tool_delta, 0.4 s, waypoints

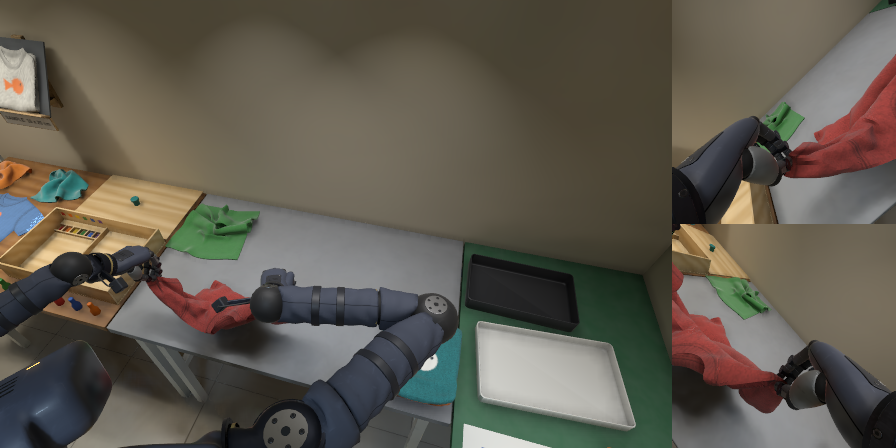R -167 822 535, -1 99 14, -9 -14 99, 0, tips 16 43 123, 21 57 126, 4 53 125, -13 48 122, -28 50 109. L -493 822 604, 6 99 12, -45 14 -88, 0, tips 16 -44 122, 21 -57 126, 4 -53 124, -13 -49 121, -28 -51 109. Base. Camera 1020, -1 72 69, 100 2 0

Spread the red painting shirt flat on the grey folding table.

R444495521500500500500t501515493i499485494m500496497r500500500l500500500 L524482523499500500501t502488494i499513495m500503499r500500500l500500500 B500500500
